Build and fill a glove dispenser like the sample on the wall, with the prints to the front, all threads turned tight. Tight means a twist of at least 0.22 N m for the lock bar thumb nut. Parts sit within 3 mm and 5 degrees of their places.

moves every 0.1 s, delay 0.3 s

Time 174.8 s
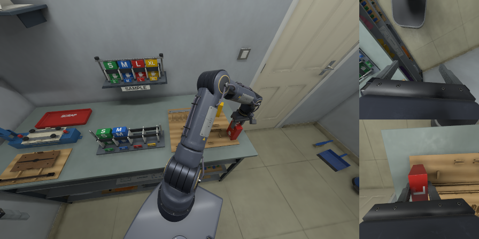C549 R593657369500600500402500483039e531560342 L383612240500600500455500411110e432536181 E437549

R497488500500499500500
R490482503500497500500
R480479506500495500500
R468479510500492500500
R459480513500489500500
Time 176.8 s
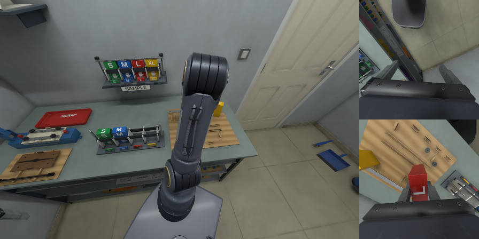C549 R513627384501600500439500421039e516537313 L383612240500600500455500411110e432536181 E437549

R450484492500487500500
R449484490500486500500
R450485488500486501500
R451486486500486501500
R452489485500486500500
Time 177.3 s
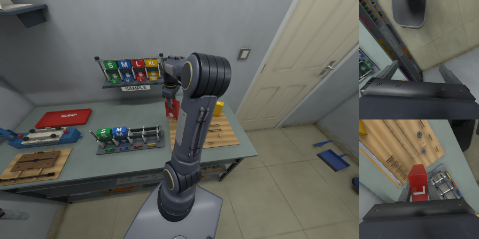C549 R485619381501600500462500407039e515537313 L383612240500600500455500411110e432536181 E437549

R452495484500487500500
R454503484500487501500
R455512482500487501500
R455518480500488500500
R457522480500488500500
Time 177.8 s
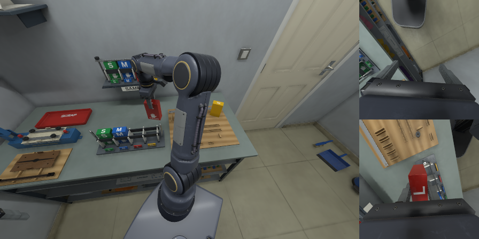C549 R458615373500600500487500401039e510538317 L383612240500600500455500411110e432536181 E437549

R459523480500489501500
R467521483500491501500
R475518486500493500500
R485513491500495500500
R493508495
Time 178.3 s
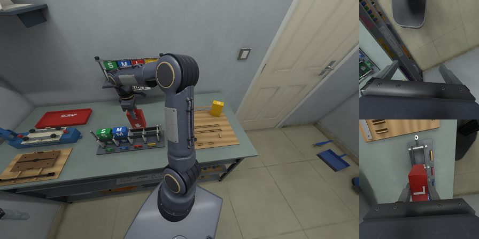C549 R435627363500600500508500400039e498541324 L384612240500600500455500411110e433536181 E437549

R499503498
hold
hold
hold
hold
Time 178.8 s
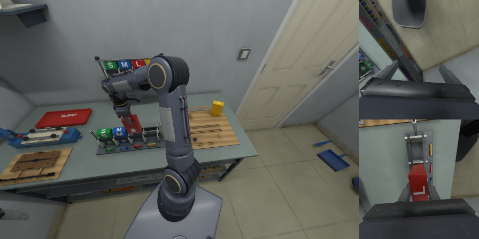C549 R431631361500600500513500401039e494543326 L384612240500600500455500411110e433536181 E437549

R502499500
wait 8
R501499499500500501500
R501500498500499502500
R501503498
R501506499
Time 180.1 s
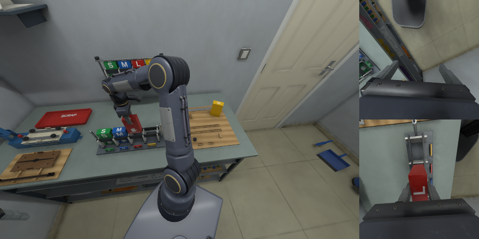C549 R431631361500600500513500401039e494542326 L384612240500600500455500411110e433536181 E437549

R501509499
R501511499
R501515499
R500520499
R501525499
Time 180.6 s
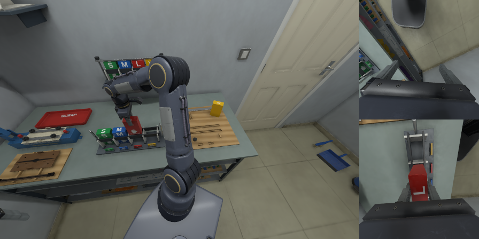C549 R431636361499600500514500401039e494543327 L384612240500600500455500411110e433536181 E437549

R501529500
R501527500
R501523499
R501517499
R501511499
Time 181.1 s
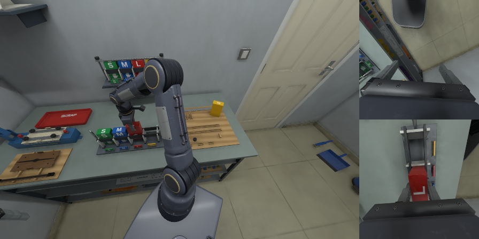C549 R431650361499600500514500401039e489546331 L384612240500600500455500411110e433536181 E437549

R501506499
R500502499
R500500499
hold
hold
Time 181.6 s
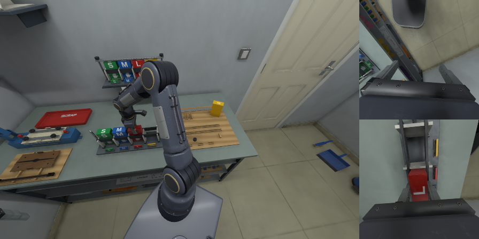C549 R431656361499600500514500401039e486548333 L384612240500600500455500411110e433536181 E437549

R501500500500500500512
hold
hold
R501500499
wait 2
R500496499
R500490499
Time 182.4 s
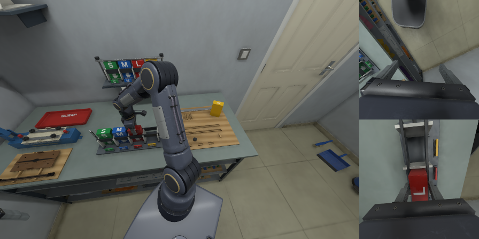C549 R431656361499600500514500401051e486548333 L384612240500600500455500411110e433536181 E437549

R503482500
R507474502500501500500
R514472505500502500511
R525474509500503500500
R536479514500503500500
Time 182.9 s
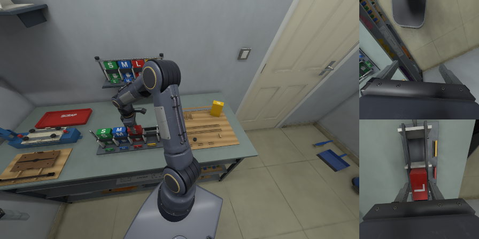C549 R432649362499600500513500401051e490546330 L384612240500600500455500411110e433536181 E437549

R543487517500504500500
R547492519500505500500
R549494520500505500500
R550495520500505499500
R548496519500505499500
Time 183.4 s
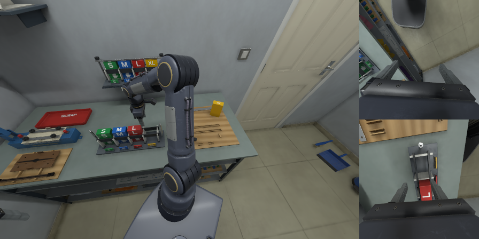C549 R451640370499600500506500400062e503541325 L384612240500600500455500411110e432536181 E437549

R547498519500505500500
R549499520501505500500
R549500519501505500500
R549501519500505499500
R549502520500505499500
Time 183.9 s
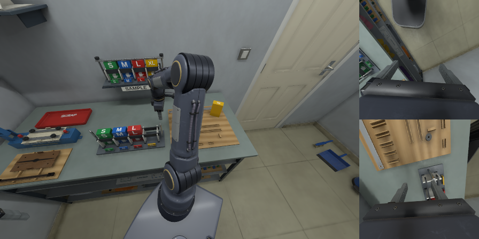C549 R478638381499600500497500400062e510539321 L383612240500600500455500411110e432536181 E437549

R548502520500505500500
R548501519500505500500
R548501518500505500500
R548501519501505499500
R549502519501505499500
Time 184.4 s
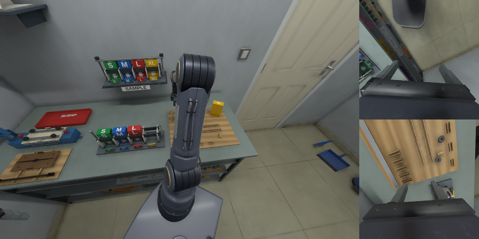C549 R504639392499600500487500401062e511541325 L383612240500600500455500411110e432536181 E437549

R549502519500505500500
R549502519500505500500
R549501519500505500500
R549501519501504500500
R549502519501505499500
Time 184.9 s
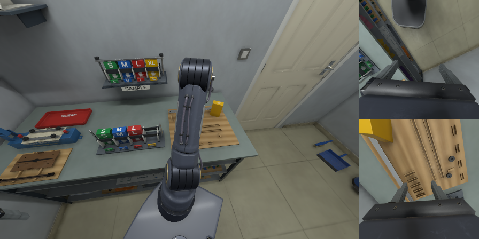C549 R531641403499600500478500402062e514548335 L383612240500600500455500411110e432536181 E437549

R548502519500505499500
R548501519500505500500
R546502518501505500500
R543503516501504499500
R534504513501503500500
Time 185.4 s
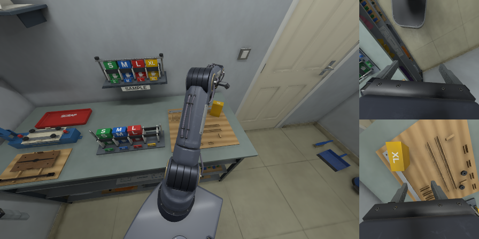C549 R557642414499600499469499405062e522563348 L383612240500600500455500411110e432536181 E437549

R523505509501503500500
R513505505
R506502502
hold
hold
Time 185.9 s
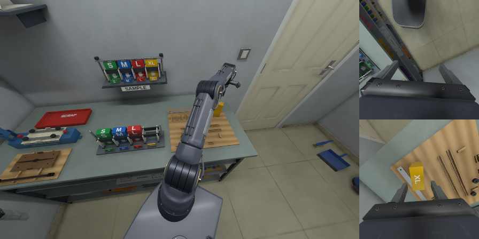C549 R573645421500600500464500407062e533578354 L383612239500600500455500411110e432536181 E437549

hold
hold
R499499498
hold
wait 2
R500503498
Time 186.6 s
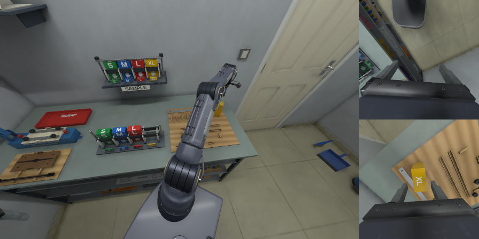C549 R573645421500600500464500407062e533578354 L383612239500600500455500411110e432536181 E437549

R500508498
R500514499500499500500
R501518499499499500497
R501520498
R501518498500499500500
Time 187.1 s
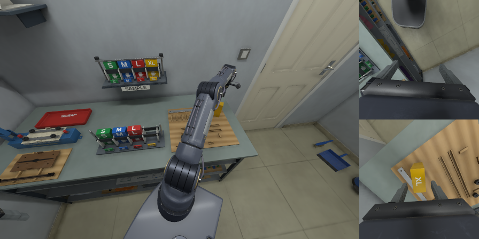C549 R573648421500600500464500407062e533579355 L383612240500600500455500411110e432536181 E437549

R500512498500499500497
R501506499
R500502499500500500497
hold
R500499498501500500497
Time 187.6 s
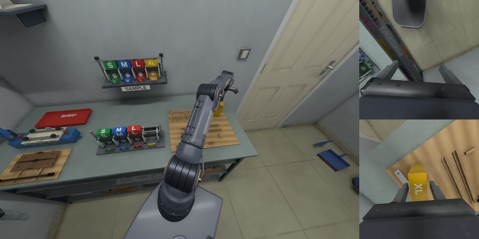C549 R574657421500600499465499406056e533582356 L383612239500600500455500411110e432536181 E437549

hold
R500499499500500500497
hold
R501499499500500499497
hold
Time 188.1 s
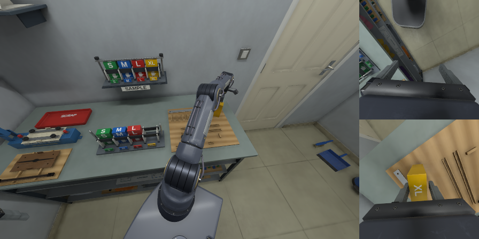C549 R574658421500600500465500406047e533582356 L383612239500600500455500411110e432536181 E437549

R500498498500500500497
hold
R501499499500500500497
hold
hold
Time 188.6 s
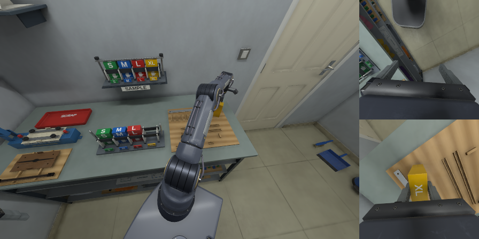C549 R574658421500600499465499406041e533582356 L383612239500600500455500411110e432536181 E437549

R500499499501500500497
hold
R499496499500500500496
R499491499500501500508
R494486501500503500500
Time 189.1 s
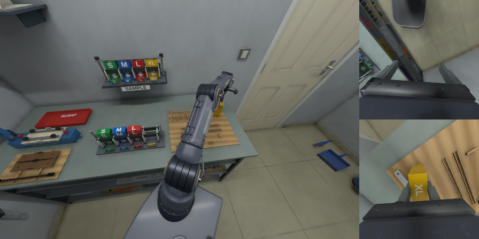C549 R574658421501600500465500406039e533582356 L383612239500600500455500411110e432536181 E437549

R485482503500507500500
R473481506500512500500
R462483509500517500500
R454487511500520501500
R450490510500522501500
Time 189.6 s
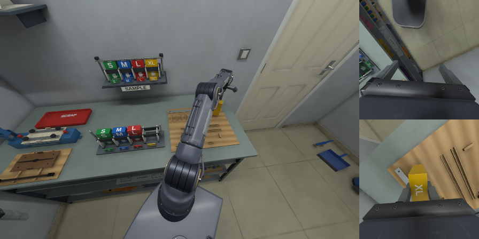C549 R569652422501600499458500409039e529578356 L383612239500600500455500411110e432536181 E437549

R447491508500525500500
R447491505500526500500
R448491503500526500500
R447491500500527501500
R448490496500528501500
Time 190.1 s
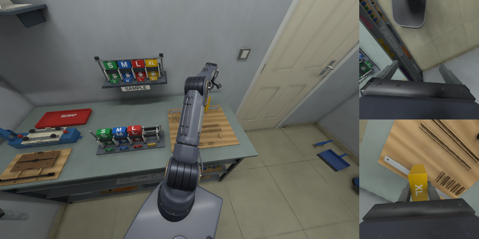C549 R543646428500600499425500434039e515571355 L383612239500600500455500411110e432536181 E437549

R449490492500529500500
R448489489500530500500
R449489484500530500500
R452489480500530500500
R453490476500530500500
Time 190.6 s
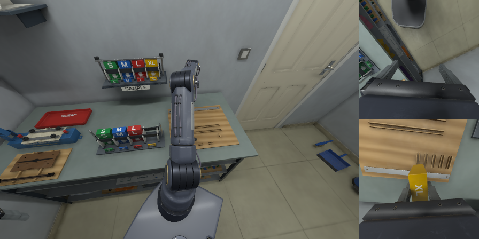C549 R514641427500600500402500481039e500563351 L383612239500600500455500411110e432536181 E437549

R456490472500530500500
R456490468500531500500
R460490466500530501500
R462490462500529501500
R465490459500529500500
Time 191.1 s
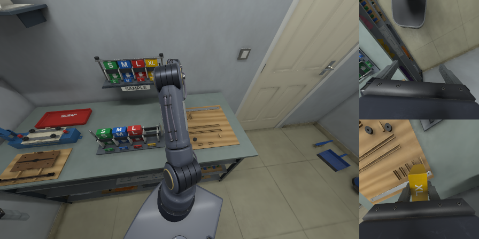C549 R488636415500600500407500537039e490552339 L384612239500600500455500411110e432536181 E437549

R468490457499528500500
R470491455499526500500
R472492454500525500500e504485471
R474494452500525500500
R476495452500524500500
